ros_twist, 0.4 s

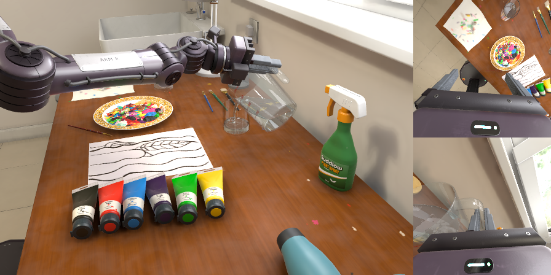R 497 -737 229, 64 -74 -22, -19 -42 89, 10. L 506 -83 395, 0 0 -100, 0 -100 0, 110. Camera -305 -1023 508, 75 45 -49, 50 -87 -3

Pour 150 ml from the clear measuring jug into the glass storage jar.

right_twist: {linear: {x: 0.003, y: 0.005, z: 0.003}, angular: {x: -0.02, y: 0.00, z: 0.00}}
right_gripper: {position: 0.000}
left_twist: {linear: {x: 0.000, y: 0.000, z: 0.000}, angular: {x: 0.00, y: 0.00, z: 0.00}}
left_gripper: {position: 0.110}
